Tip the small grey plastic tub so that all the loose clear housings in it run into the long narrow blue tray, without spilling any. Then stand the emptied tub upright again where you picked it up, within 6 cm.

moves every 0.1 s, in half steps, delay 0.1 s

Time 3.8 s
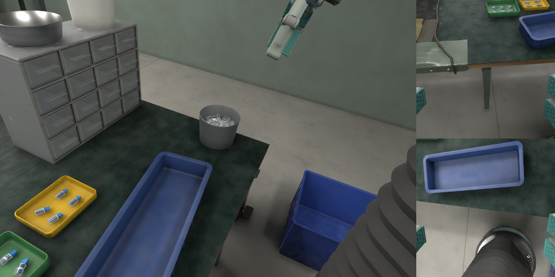C537 R531538359470595488532522592120e580458411 L532572211431561539550500587120e623554213

hold
R500506500 L500506500
R500520500e500518500 L500520500e500518500
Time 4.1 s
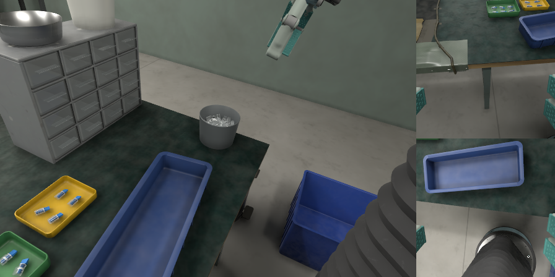C537 R531538359470595488532522592120e580458411 L532572211431561539550500587120e623554213

R500536500e500536500 L500536500e500536500
R500548500e499550502 L500550500e502548501
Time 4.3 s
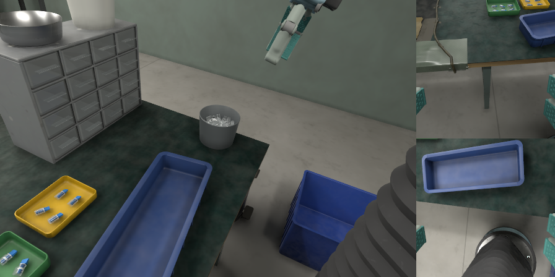C537 R531541359470595488532522592120e579460411 L532575211432561539550500587120e623555214

R500548500e499548502 L500548500e502546501
R500546500e500544500 L500544500e500544500
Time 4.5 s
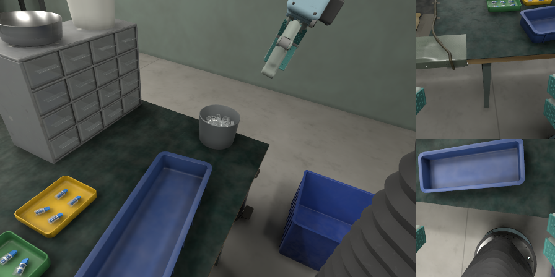C537 R531546359470595488532522592120e579465411 L532581211432561539550500587120e623560214

R501540498e501540498 L500538500e500542500
R503530500e507536498 L500530500e500540497
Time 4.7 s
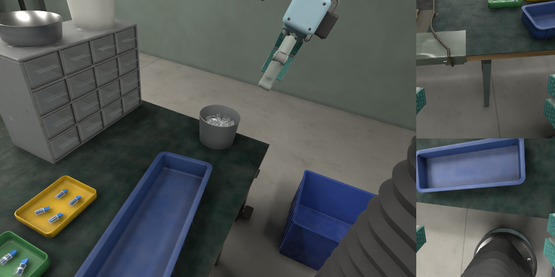C537 R531551359470595488532522592120e579470411 L532586211432561539550500587120e623565214

R502514501e508520499 L500514500e498524496
hold
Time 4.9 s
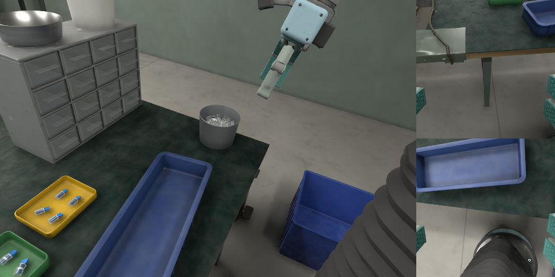C537 R531554359470595488532522592120e580474411 L532589211431561539550500587120e623569214

hold
R500500500
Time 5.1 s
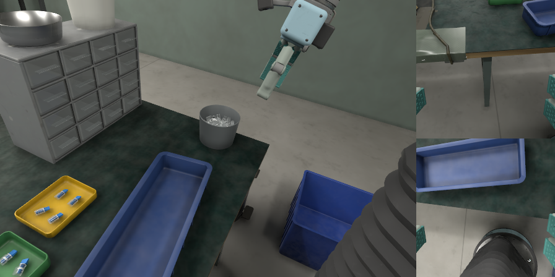C537 R531554359470595488532522592120e580475411 L532588211431561539550500587120e623571213

hold
hold
R496502502
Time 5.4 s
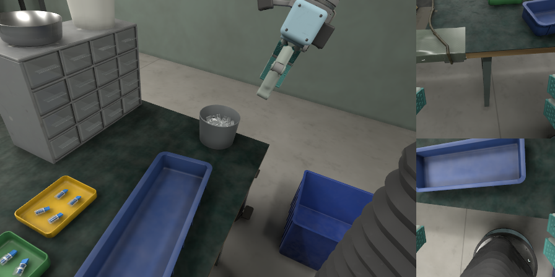C537 R531554359470595488532522592120e580475411 L532589211431561539550500587120e623570213

R485504511502500504500
R468508525502500510500
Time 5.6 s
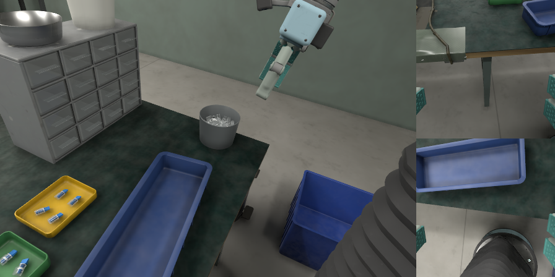C537 R531554360470595488532522592120e580475411 L532589211431561539550500587120e623570213

R452514537505500515500
R437522554508504518500
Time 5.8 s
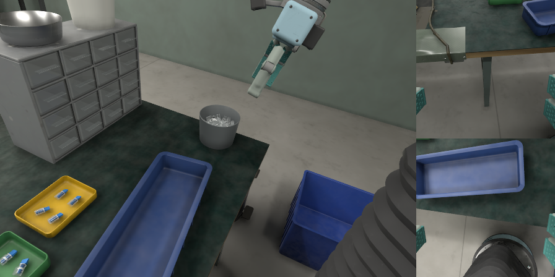C537 R527555362466593489531522593120e579480414 L532589210431561540550500587120e623570213

R428532570513510522500
R428542583516518522500
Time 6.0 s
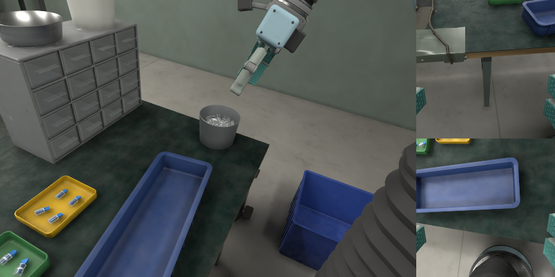C537 R519558369460591492530522593120e578489419 L532589211431561539550500587120e623570213

R433556595520526520500
R446570604522532517500e502638513 Le501500498
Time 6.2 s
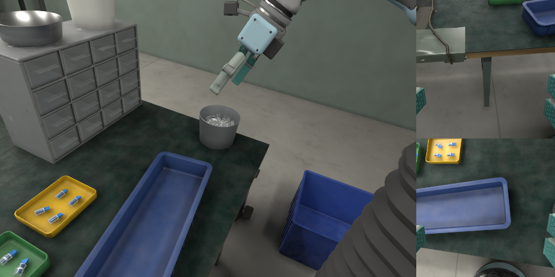C537 R511563378453588499535520592120e578502423 L532589211431561539550500587120e623570213

R468582607525538511500e510658504
R493592600524542505500
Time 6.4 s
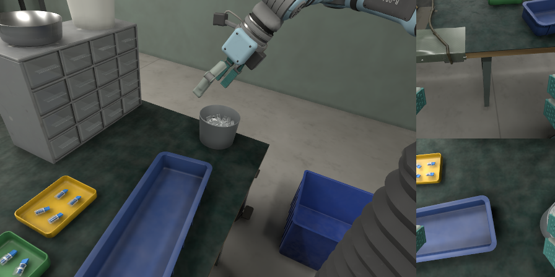C537 R506571389450586511544515588120e578516424 L532589211431561539550500587120e623570213

R516598588524544497500
R533592569522540493500 L501500498
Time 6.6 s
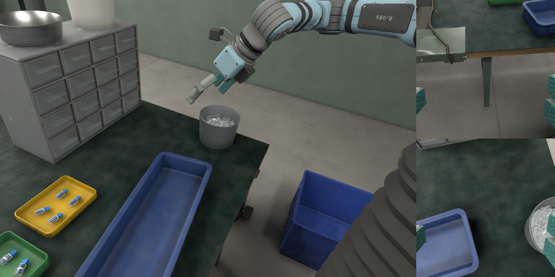C537 R505582399452584524557509582120e579531423 L532589211432561539550500587120e623571213

R543582548519534490500
R543566532516528490500
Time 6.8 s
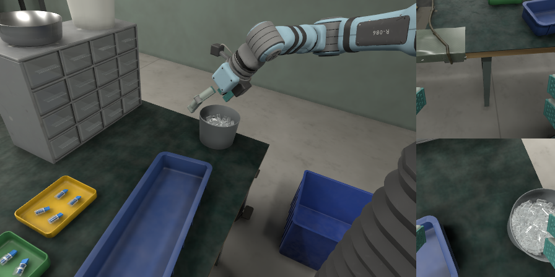C537 R509591405459584536568501574120e581543420 L532589211431561539550500587120e623571213

R534544519512520492500
R519524509507512495500
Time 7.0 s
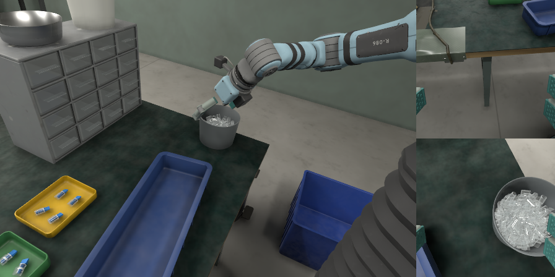C537 R513598408466583543574496567120e583552417 L532589211431561539550500587120e623571213

hold
R502502501
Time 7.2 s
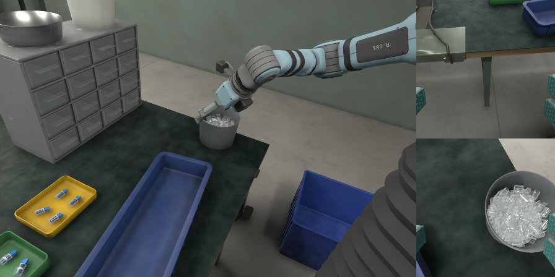C537 R515600409468583546576494565120e584556415 L532589211431561539550500587120e623571213

hold
hold
R496520510504500501460
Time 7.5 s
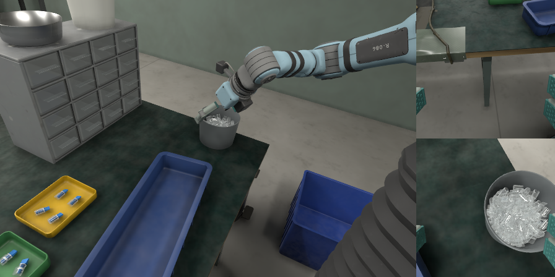C537 R515600409468583546576493564120e584556414 L532589211431561539550500587120e623571213

R490540523507500504460
R484550531508500507460
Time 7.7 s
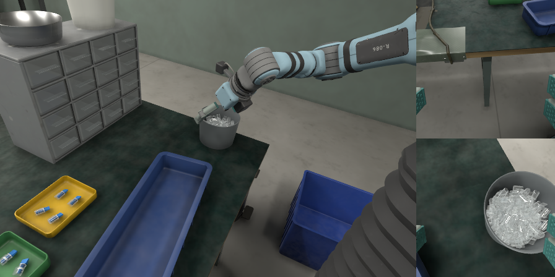C537 R514601410468583547576493564117e584558413 L532589211431561539550500587120e623571213

R482550532506498508460
R484544528505498507463
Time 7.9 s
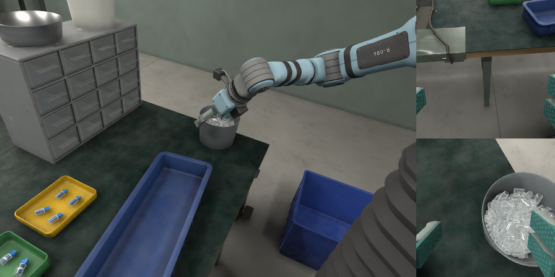C537 R512607413467581549577492564083e586561412 L532589211431561539550500587120e623571213

R486536522
R488526516
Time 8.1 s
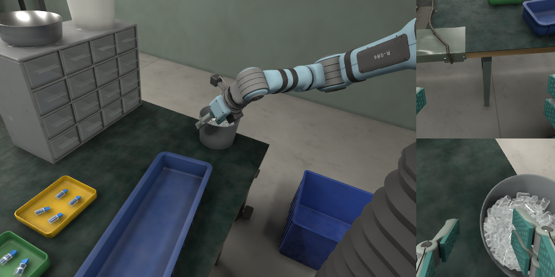C537 R511612417465579550576493564052e587563410 L532589211431561539550500587120e623571213

R492516509
R495508506
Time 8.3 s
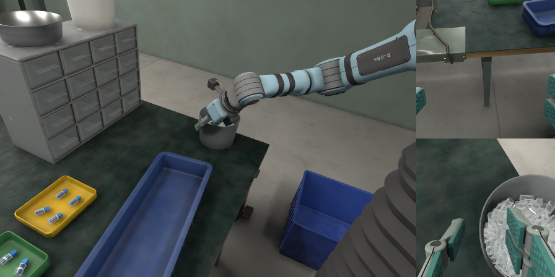C537 R509615418465579550576493564046e586565409 L532589211431561539550500587120e623571213

hold
hold
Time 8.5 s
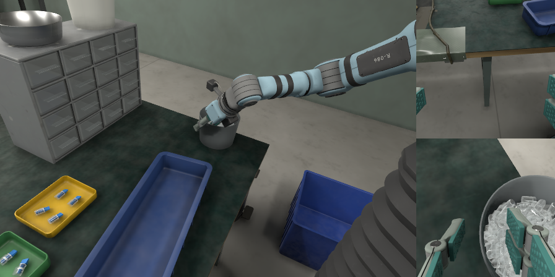C537 R509616419465579550576493564046e586565408 L532589211431561539550500587120e623571213

hold
hold
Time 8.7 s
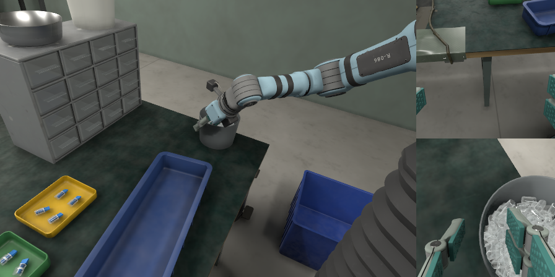C537 R509616419464579550576493564046e586565408 L532589211431561539550500587120e623571213

hold
hold
